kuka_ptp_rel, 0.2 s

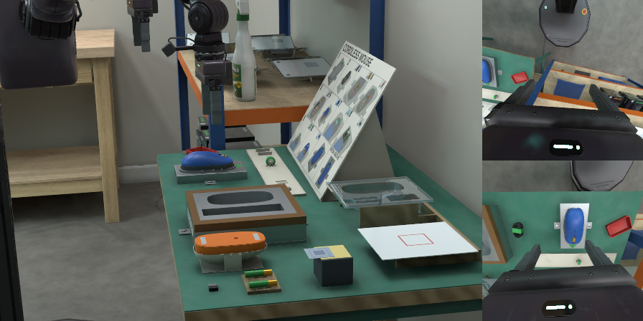R joints -9 123 3 118 -67 25 130, 384 -396 153, 0 0 -100, 6 100 0, 90. L joints 153 16 -111 125 -50 48 -156, 308 7 258, 0 0 -100, 0 100 0, 110. Torso joints 716. Base. Camera -26 -2043 535, 27 92 -28, 96 -28 -3

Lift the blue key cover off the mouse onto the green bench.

R: PTP_REL {A1 -10.63, A2 -0.17, A3 4.86, A4 0.58, A5 5.05, A6 -5.51, A7 6.93}
R: GRIP(70.0)
L: PTP_REL {A1 0.04, A2 0.01, A3 0.13, A4 0.09, A5 0.00, A6 0.01, A7 0.15}
